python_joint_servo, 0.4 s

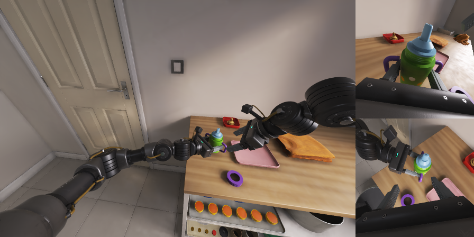R joints 121 45 -107 126 -53 0 -70, 519 -173 178, 40 41 -82, 86 -47 18, 84. L joints 60 16 -75 98 -12 -30 -114, 603 -127 79, 56 -79 -26, -82 -57 0, 64. Torso joints 628. Base. Camera 138 10 523, 83 11 -55, 13 -99 0
right.servo_j([2.107, 0.787, -1.864, 2.196, -0.930, -0.007, -1.226])
right.gripper.move(0.084)
left.servo_j([1.044, 0.273, -1.314, 1.713, -0.209, -0.521, -1.988])
left.gripper.move(0.064)
torso.move(0.628)
base.move(0.000, 0.000, 0.000)

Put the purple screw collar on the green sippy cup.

right.servo_j([2.075, 0.612, -1.983, 2.179, -1.101, 0.144, -1.590])
left.servo_j([1.044, 0.274, -1.314, 1.714, -0.209, -0.522, -1.988])
left.gripper.move(0.050)
